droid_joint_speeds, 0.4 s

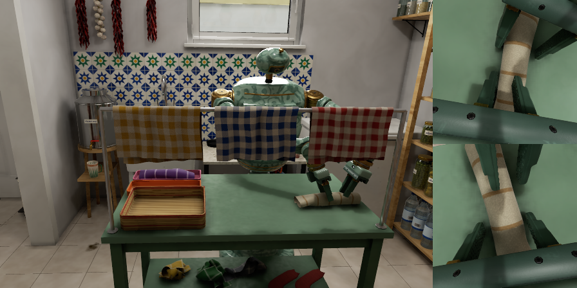R joints 78 -12 -75 50 88 -80 -9, 562 159 39, 16 36 -92, 99 -3 16, 66. L joints 76 39 -66 73 121 -100 -31, 580 223 62, -1 -37 -93, -100 0 1, 25. Torso joints 300. Base. Camera 1637 -348 596, -95 5 -30, 5 100 2

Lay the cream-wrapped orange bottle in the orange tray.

[-0.04, -0.05, 0.00, -0.14, -0.04, 0.08, -0.11, 0.42, 0.00, 0.00, 0.00, 0.00, 0.00, 0.00, 0.00, 0.77, 0.000, 0.000, 0.000, 0.000]
